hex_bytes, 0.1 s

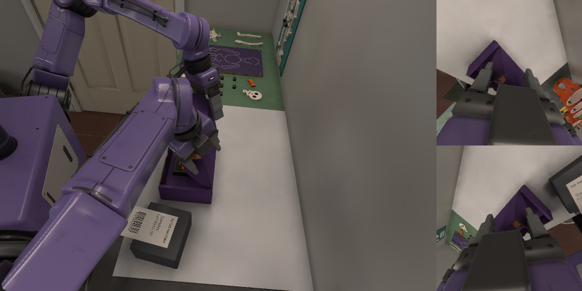R 3 484 360, 30 94 15, -65 32 -69, 68. L 15 484 526, 28 94 -20, 54 -32 -78, 68. Base. Camera 669, 6 77 63, 100 -8 0

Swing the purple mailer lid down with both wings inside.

7BA8468358008008004707BA7B582F800800800463800800800
